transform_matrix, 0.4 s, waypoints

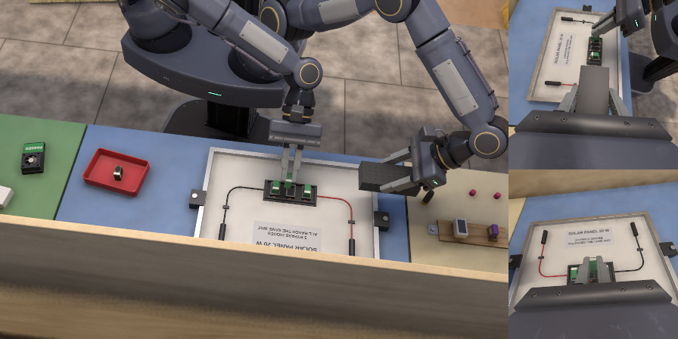R 400 322 869, 72 16 -68, 22 -97 0, 12. L 353 520 913, 15 -64 -75, -97 -22 0, 54. Camera 1010 383 1816, -53 -12 -84, -32 95 6
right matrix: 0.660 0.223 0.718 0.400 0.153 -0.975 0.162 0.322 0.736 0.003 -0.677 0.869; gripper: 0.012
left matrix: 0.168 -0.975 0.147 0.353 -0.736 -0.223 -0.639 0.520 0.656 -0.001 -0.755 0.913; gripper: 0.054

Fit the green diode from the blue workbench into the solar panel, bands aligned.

right matrix: 0.658 0.226 0.718 0.395 0.153 -0.974 0.166 0.333 0.737 0.001 -0.676 0.846; gripper: 0.000
left matrix: 0.169 -0.975 0.146 0.353 -0.735 -0.223 -0.640 0.520 0.657 0.001 -0.754 0.913; gripper: 0.044
